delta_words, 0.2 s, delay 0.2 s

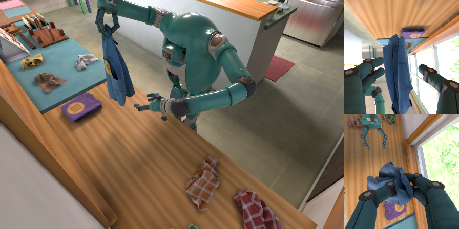R -277 420 847, -6 78 -63, -70 -48 -53, 0, tips 0 -5 142, 12 9 145, -12 7 144. L -139 681 694, -71 41 57, -66 -11 -74, 65, tips 0 41 145, 12 -41 146, -12 -40 146. Base. Camera 1761, 0 74 67, 100 0 0

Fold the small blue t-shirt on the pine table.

R near 1 tipaway 1 ccw 8 tipleft 5 open 1t500519488i500481491m500483492 L left 9 down 2 away 3 tipaway 2 cw 2 tipright 2 close 1t500500500i500501500m500501500
